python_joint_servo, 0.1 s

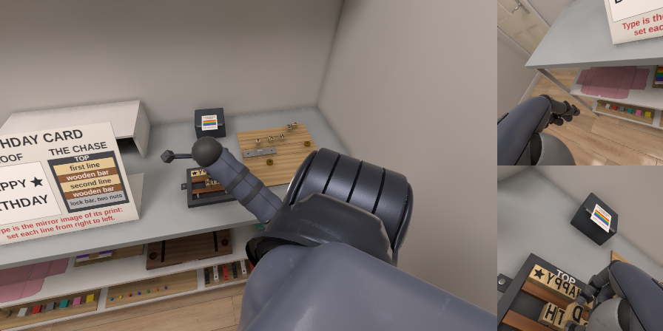R joints -1 18 13 118 -8 -95 44, 430 -433 74, -1 0 -100, 55 -83 -1, 11, tips 15 28 124, 15 64 125, 7 45 63, -10 42 56, -22 42 51. L joints 57 46 -70 95 38 -62 54, 611 228 99, 0 0 -100, -100 0 0, 96, tips 15 12 123, 21 -106 124, 4 -106 125, -13 -107 122, -28 -104 102. Torso joints 794. Base. Head -60 48. Camera 89 -68 654, 33 -58 -75, -87 -50 0
right.servo_j([-0.017, 0.317, 0.235, 2.062, -0.140, -1.662, 0.768])
right.gripper.move(0.011)
right.move_thumb(0.015, 0.028, 0.124)
right.move_index(0.015, 0.064, 0.125)
right.move_middle(0.007, 0.045, 0.063)
right.move_ring(-0.010, 0.042, 0.056)
right.move_little(-0.022, 0.042, 0.051)
left.servo_j([0.996, 0.806, -1.229, 1.659, 0.670, -1.089, 0.937])
left.gripper.move(0.096)
left.move_thumb(0.015, 0.012, 0.123)
left.move_index(0.021, -0.106, 0.124)
left.move_middle(0.004, -0.106, 0.125)
left.move_ring(-0.013, -0.107, 0.122)
left.move_little(-0.028, -0.104, 0.102)
torso.move(0.794)
base.move(0.000, 0.000, 0.000)
head.move(-1.053, 0.842)

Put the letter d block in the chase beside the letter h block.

right.servo_j([0.024, 0.325, 0.179, 2.021, -0.111, -1.621, 0.738])
right.gripper.move(0.000)
right.move_thumb(0.016, 0.040, 0.121)
right.move_index(0.017, 0.053, 0.123)
right.move_ring(-0.011, 0.042, 0.057)
left.servo_j([0.997, 0.808, -1.229, 1.662, 0.672, -1.090, 0.937])
head.move(-1.051, 0.842)
